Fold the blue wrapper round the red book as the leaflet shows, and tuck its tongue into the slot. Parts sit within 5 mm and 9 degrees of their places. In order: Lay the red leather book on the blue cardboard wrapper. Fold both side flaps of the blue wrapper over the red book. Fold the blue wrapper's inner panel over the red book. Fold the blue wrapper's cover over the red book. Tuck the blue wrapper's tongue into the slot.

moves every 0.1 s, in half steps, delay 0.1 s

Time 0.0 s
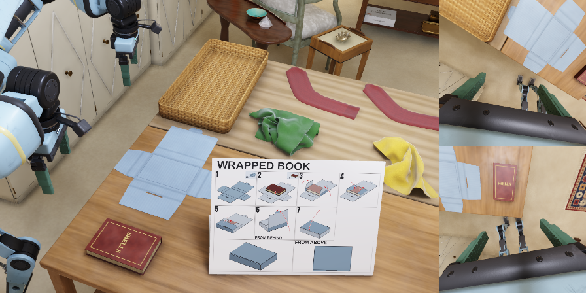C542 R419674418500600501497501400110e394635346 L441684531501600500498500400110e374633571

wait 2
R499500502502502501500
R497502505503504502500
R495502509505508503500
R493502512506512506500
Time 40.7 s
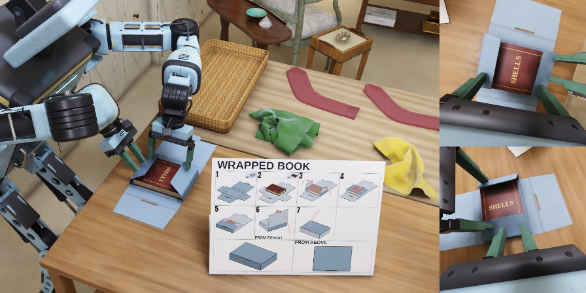C542 R449734485552583480464500407030e428647431 L472736489491597476406500535109e478678579

R455484518508500526500e494492483 L500522500
R474494508507500516500e495498488 L500514500
R492500502e499500495 L500506500
Re500502500
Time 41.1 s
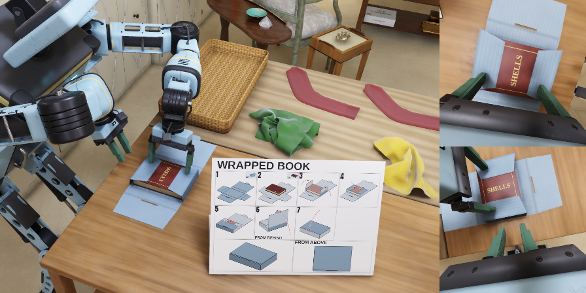C542 R439730489538591485465500406030e426645429 L471740489491597476406500535109e478680579

hold
hold
hold
R499502465498472511540
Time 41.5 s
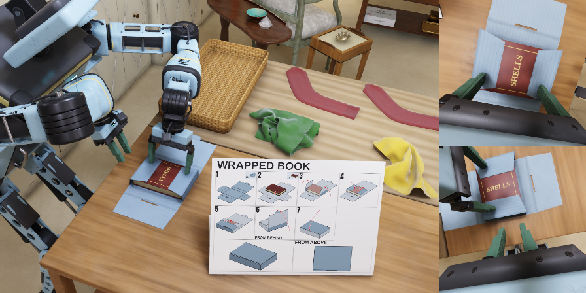C542 R439730489538591485465500406030e426645428 L471740489491597476406500535109e478680579

R496504431500442521540e457498383 L497508501
R492506417500434523540e441494374
R492506422500436523540e436496394 L497510501
R493506427499438522500
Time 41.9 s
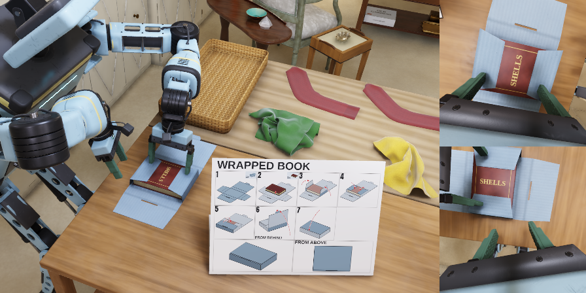C542 R438731475528596498503497400072e419645410 L471740489491597476406500535109e478680579

R504506429496438519500
R515508430496436516500
R520510433494436515500
R529514434493434512500
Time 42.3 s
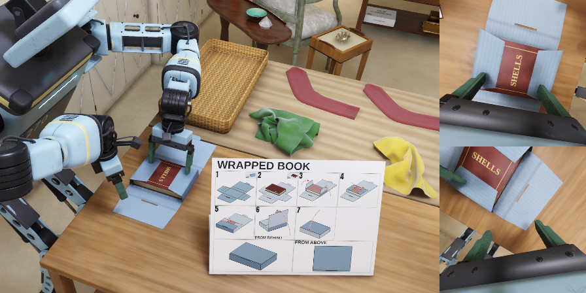C542 R439732460513599505549498413090e406648392 L471740489491597476406500535109e478680579

R541516433490432510500
R544516435489432507500
R539514440492438507500
R531512451493450505500
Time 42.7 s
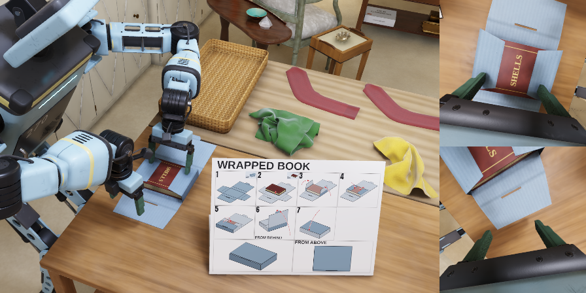C542 R447736445503600503585499447090e402654386 L471740489491597476406500535109e478680579

R519506472495470504500
R510502490497486501500
hold
hold
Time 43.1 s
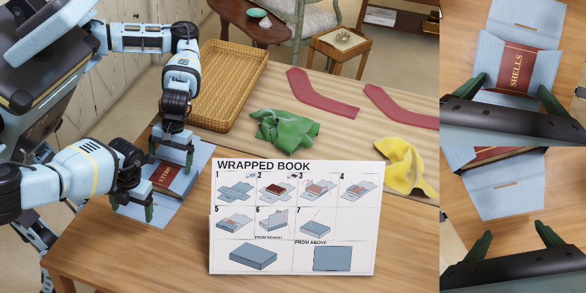C542 R451737440500600500594500465090e402656385 L471740489491597476406500535109e478680579

R504524498495498501500 L496510502
R507548495492496502500 L495510501
R505550499491496504500
R503538502492498502500
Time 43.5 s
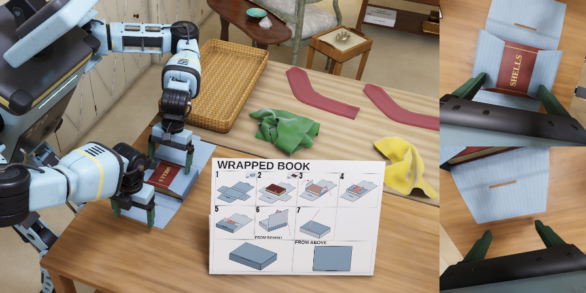C542 R452743439499600496594500466090e405659387 L471740489491597475406500535109e478680579

R501526505e515504513
R501518505499500502500 Le500498496
R504508509
R505506515
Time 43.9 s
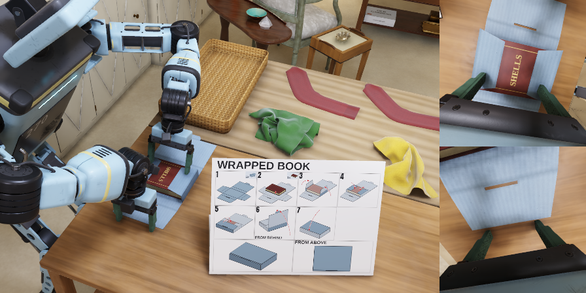C542 R452748440498600493594500467090e409660390 L471740489491597476406500535109e478680579

hold
hold
hold
R501498505
R501492503
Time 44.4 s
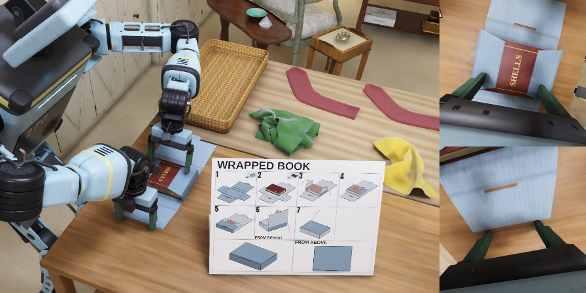C542 R452748441497600492594500466090e410660391 L471740489491597476406500535109e478679579

R501488503
R501488503503498499500
R500496500504498498500
R499506495505498499500
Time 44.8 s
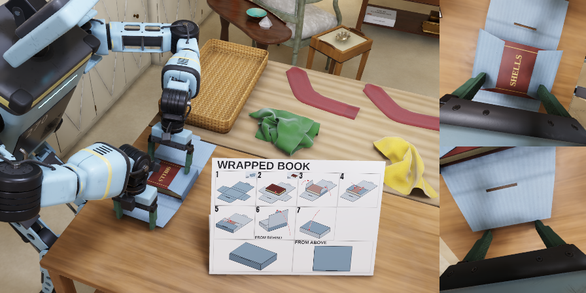C542 R452746441498600493594500466090e409660390 L471740489491597476406500534109e478679579

R499512495505498499500
R501512498505500499500
R501508505505500499500
R503500506506500497500
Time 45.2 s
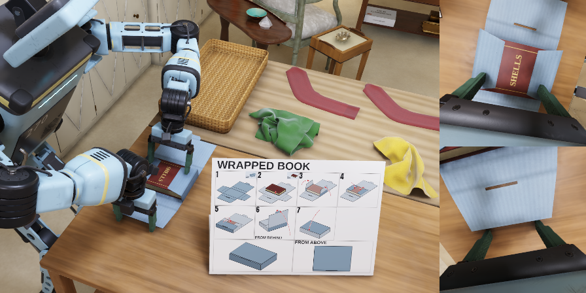C542 R452748440499600497594500467090e407661388 L471740489491597476406500534109e478680579

R501492505509500496500
R501484505511500497500
R503476506516498496500
R504474509524498491500
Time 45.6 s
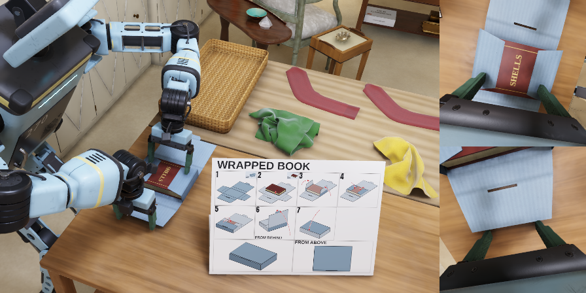C542 R452746441501600504594500466090e405662386 L471740489491597476406500534109e478679579

R505474512529500489500
R507474516531500490500
R507476520531498490500e465514473
R510480527530498487500e469514478
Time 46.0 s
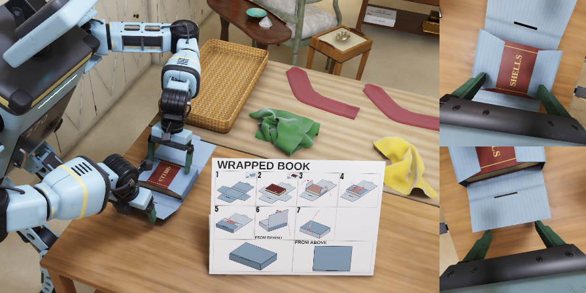C542 R453740443509597525594500466090e396664379 L471740489491597476406500534109e478679579

R515496538529498489500
R518514549526498492500
R519528555516500496500
R519532552
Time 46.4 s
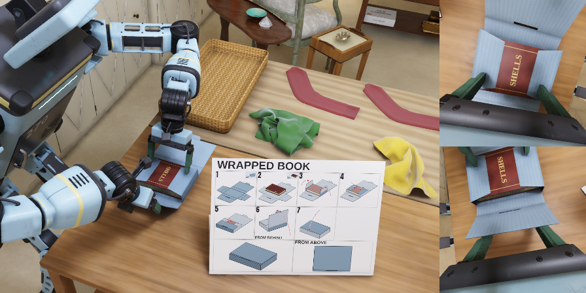C542 R456740452516589543594499466090e393670377 L471740489491597476406500534109e478680579

R514518545502498501500
R513488533e526488519
R510476527
R510474527
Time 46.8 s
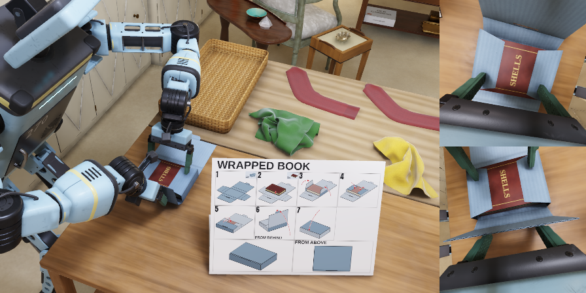C542 R459741460516588544594499467090e400671381 L471740490491597476406500534109e478680579

R511474529
R511474529
R512478532
R513486533
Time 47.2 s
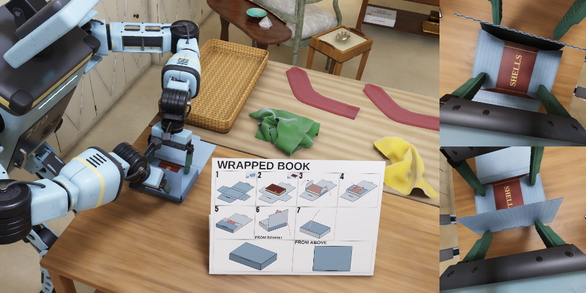C542 R462736467516588544594499467090e404668384 L471740490491597476406500534109e478680579

R513502530
R509514524
R506522517e518506517
R504524509e512506511
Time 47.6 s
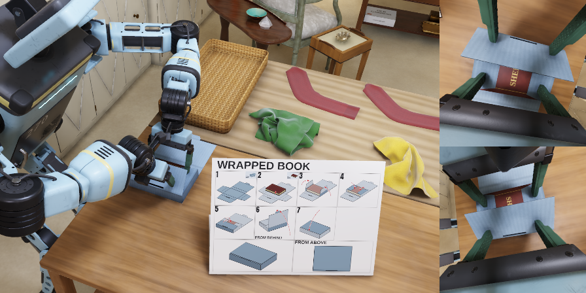C542 R464736473516588544594499467090e409668389 L471740490491597476406500534109e478680579

R501520503
R500518500
hold
hold
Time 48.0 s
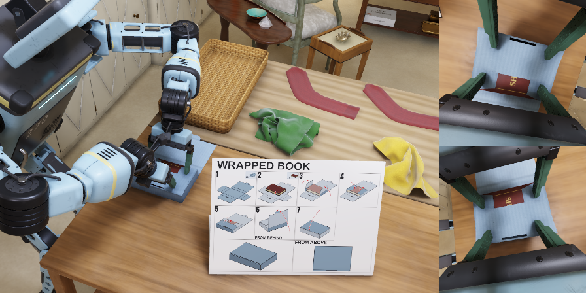C542 R464739474516588545594499467090e411669390 L471740490491597476406500534109e478680579

R499510497 L502484513502500501460
L509460528502500501460
L524460555506500497460
L531482582515500495460e487474555
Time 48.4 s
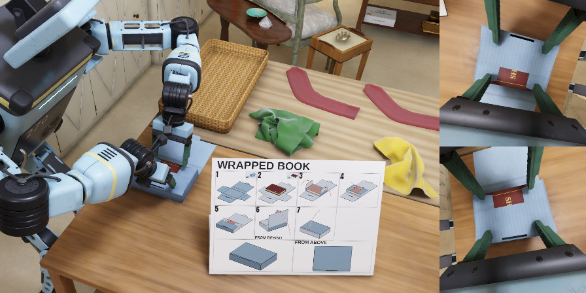C542 R464739474516588545594499467090e410669390 L472735494491597477406500534081e478678582

L534492593517500494460e483476557
L534494593517500494460e481484558
L537500593516500496469e479494557
L535510592514500496500e475496559
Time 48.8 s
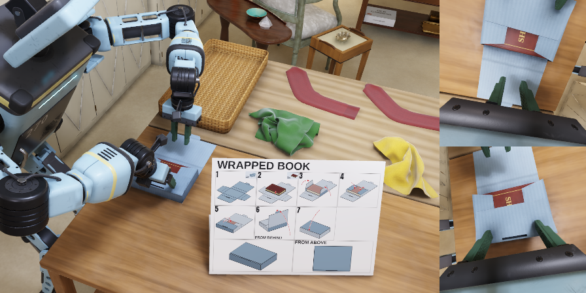C542 R464739474516588545594499467090e410669390 L480733514496599489406500534023e474673595

L535514592512500495500
L534512589512500495500
L528514576511500497500
L522510554
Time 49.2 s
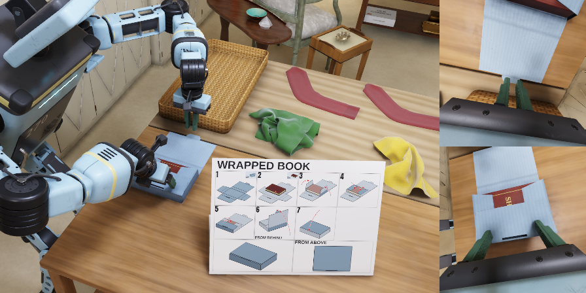C542 R464739474516588545594499467090e410669390 L487735534499600497406500534014e468673607

L513506530504500500500
L506502513503500499500
hold
hold
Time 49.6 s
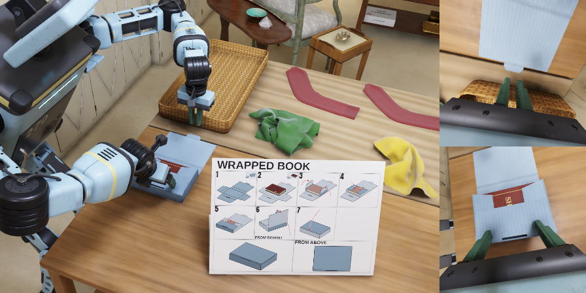C542 R464739474516588545594499467090e410669390 L489737540500600500406500534014e465674612

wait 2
L503522506504500498500
L507542511508498498500
L505546507508498498500
L502540501508500498500e509506489
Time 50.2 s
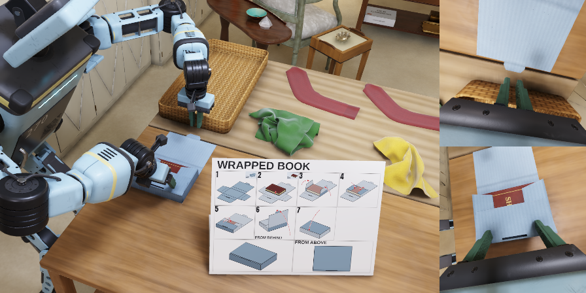C542 R464739474516588545594499467090e410669390 L490741541501600503406500534014e466676612

L498530499
L499518497
L499508490
L496504486
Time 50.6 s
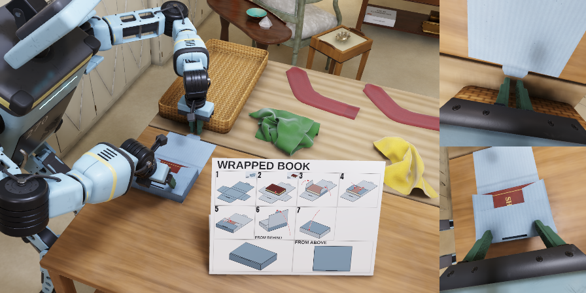C542 R464739474516588545594499467090e410669390 L490747541502600506406500534014e467677609

hold
hold
hold
L499496495
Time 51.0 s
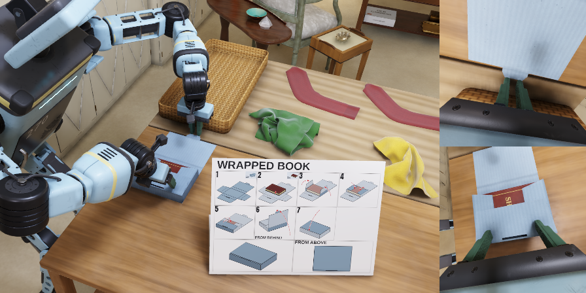C542 R464739474516588545594499467090e411669390 L490748540502600507406500534014e468677608

L499492495
L499488495
L499488497
L500496500497500501500
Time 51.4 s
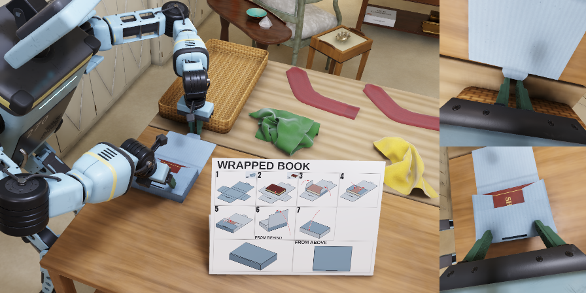C542 R464739474516588545594499467090e410669390 L490746540502600507406500534014e468677608

L502506504495500501500
L502512504495500501500
L502512501495500501500
L499508497495500501500
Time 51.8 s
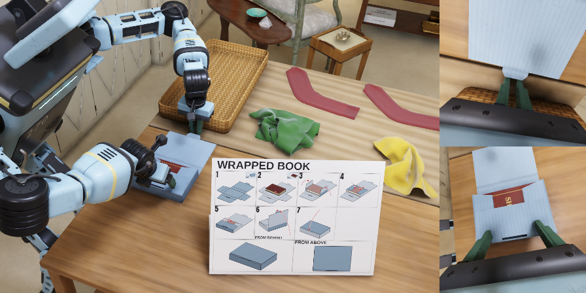C542 R464739474516588545594499467090e410669390 L490747540502600504406500534014e467678610

L499502495494500503500
L499492495
L499482495497500501500
L499472495
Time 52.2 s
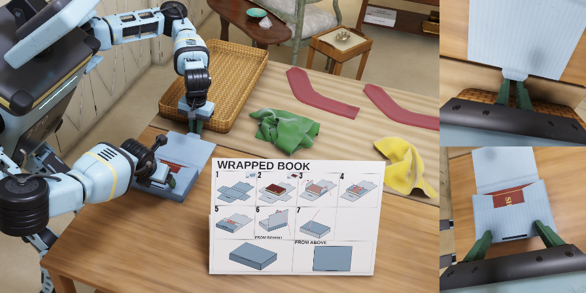C542 R464739474516588545594499467090e410669390 L490747540500600501406500534014e466678611

L498464492
L497458489
L496454486e503476495
L496452484
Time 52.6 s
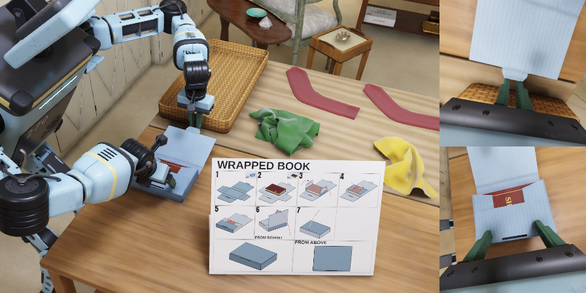C542 R464739474516588545594499467090e410669390 L489739538500600500406500534014e466676611

L493450480
L492452477
L492452474
L491454472
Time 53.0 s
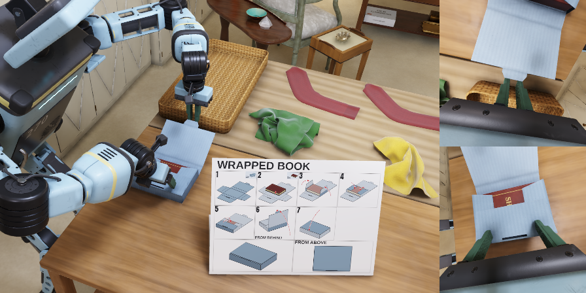C542 R464739474516588545594499467090e410669390 L488728534500600500406500534014e467671609

L492462477
L505492512
L519524548
L521552556e476518542
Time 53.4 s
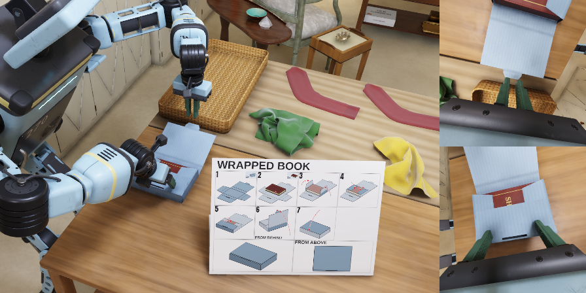C542 R464739473516588545594499467090e410669390 L487723534500600500406500534014e468669607

L517568542
L509568521
R498512499 L504558509
L502536504
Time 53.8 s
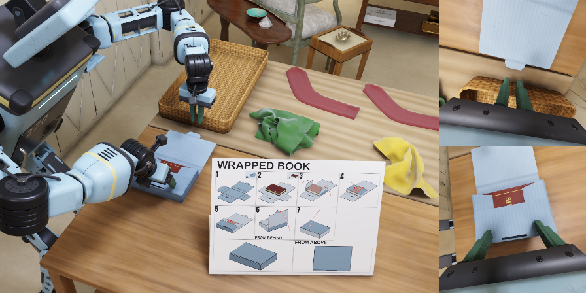C542 R464739474516588545594499467090e410669390 L490737542500600500406500534014e465674613

L502518501
hold
hold
hold
L501514498508500498500
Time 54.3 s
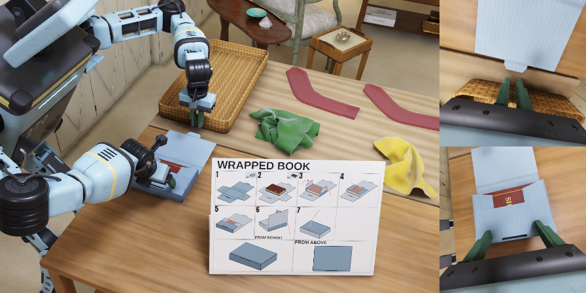C542 R464739474516588545594499467090e410669390 L491740542500600500406500534014e465676613

L499528497515500495500
L499530497517500494500
L499522497517500494500
L499514495517500494500
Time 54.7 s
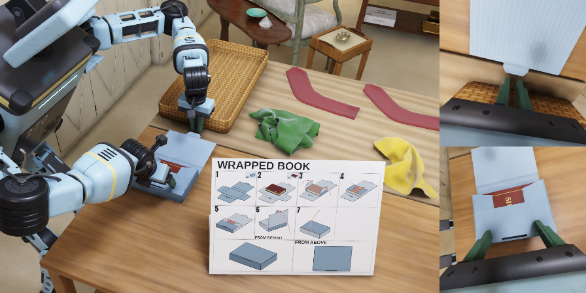C542 R464739474516588545594499467090e410669390 L490745541503600509406500534014e467677609

L498506492516500493500e518494464
L497500489509500496500
L496496486
L495492485500500500500
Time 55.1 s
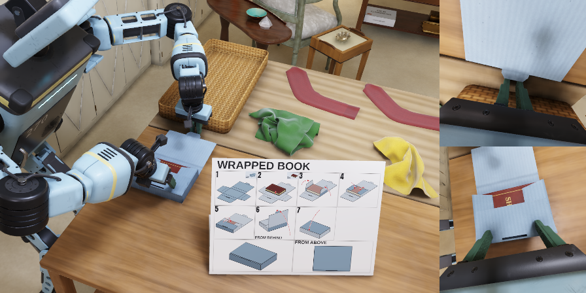C542 R464739474516588545594499467090e411669390 L490746540507598519406500534014e471676603

L494488483
L493490480
L496494484
L496498486494500503500
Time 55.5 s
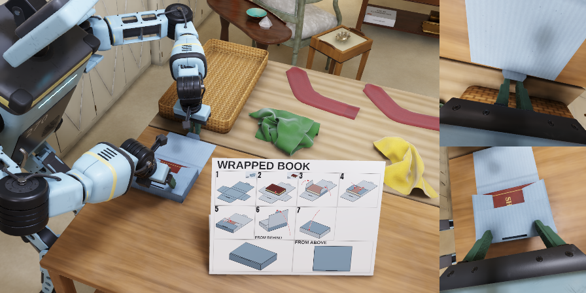C542 R464739474516588545594499467090e411669390 L489745537508598520406501534014e472676600

L496502486488500505500
L495504488488500505500
L497504489488500505500
L497506489485500505500
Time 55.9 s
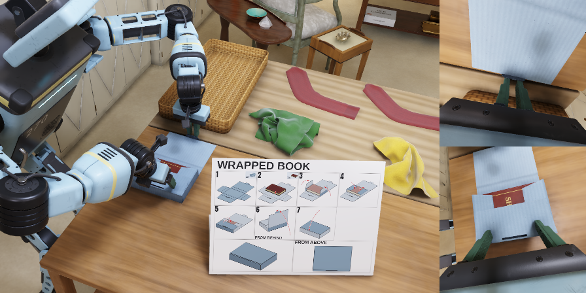C542 R464739474516588545594499467090e410669390 L488745534505599514406500534014e471676601

L497512489485500505500
L498516492491500504500
L499518495495500501500
L499514497
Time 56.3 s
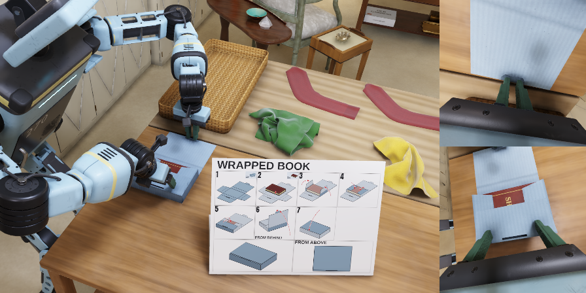C542 R464739474516588545594499467090e410669390 L487747532502600504406500534014e470678604

hold
L500502500
L501490505499500502540
L505478515496500502540
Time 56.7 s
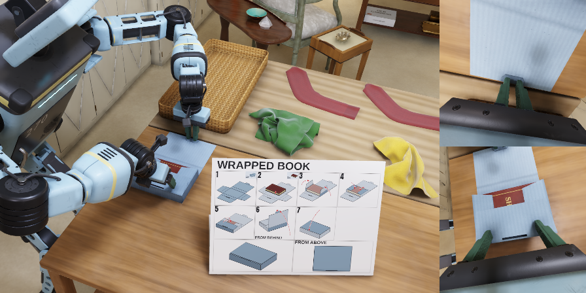C542 R464739474516588545594499467090e410669390 L487747532502600503406501534014e470679604

L509472521494500503540
L508482523496500502540
L508494518499500502534
L506500510500500500500e496494507
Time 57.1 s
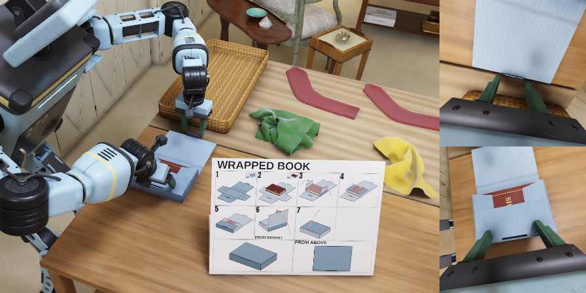C542 R464739474516588545594499467090e410669390 L488742536500600500406500534060e467677609

Le499494502
L502500501
hold
hold
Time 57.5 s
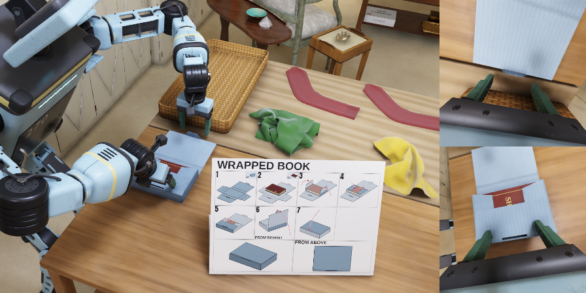C542 R464739474516588545594499467090e410669390 L489742537500600500406500534079e467676610

hold
L500512500
L499524497
L500526496497500501500
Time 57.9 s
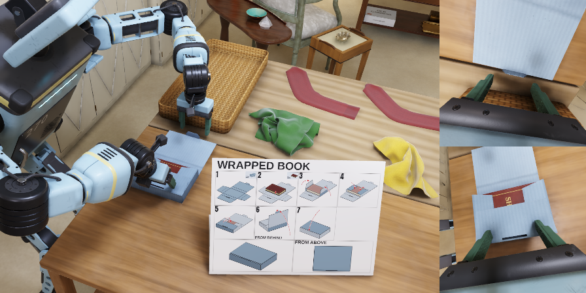C542 R464739474516588545594499467090e410669390 L489743538500600500406500534079e467677610

L500518493
L496510491495500501500
L495500485491500504500
L496478486482500508500
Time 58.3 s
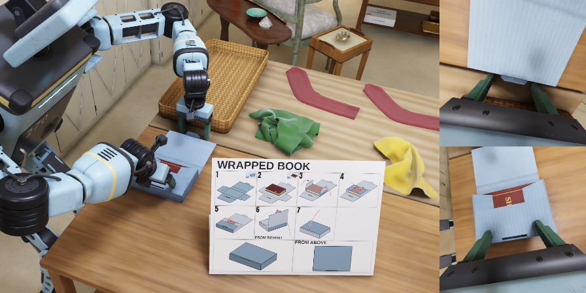C542 R464739474516588545594499467090e410669390 L488747536499600498406500534079e467679610

L496458486473500510500
L495448481469498510500
L492446474468498512500
L488448465468500512500e485488522
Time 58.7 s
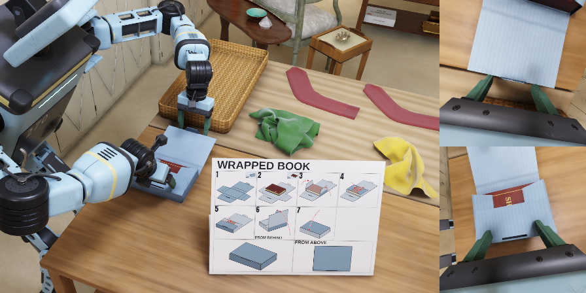C542 R464739474516588545594499467090e410669390 L487740534493598481406500534079e463678615

L485450457468500512500e492494509
L484456452471498511500e495502504
L481466448472498512500e501504498
L477488436473500510500e510510487
